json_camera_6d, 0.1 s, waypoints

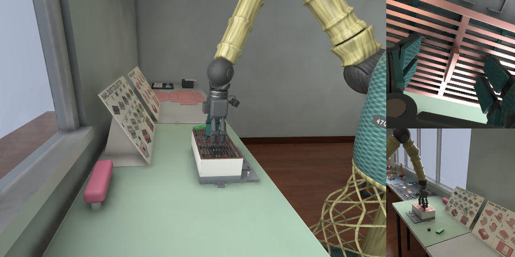R 78 32 785, -4 93 36, 11 37 -92, 83. Base. Camera 426, 4 -93 -36
{"arm": {"position": [0.078, 0.032, 0.785], "rotation": [0.993, -0.006, 0.120, 0.113, 0.367, -0.923], "gripper": 0.083}, "base": [0.000, 0.000, 0.000]}

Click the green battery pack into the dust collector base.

{"arm": {"position": [0.075, -0.012, 0.801], "rotation": [0.999, 0.032, 0.026, 0.013, 0.366, -0.931], "gripper": 0.083}, "base": [0.000, 0.000, 0.000]}
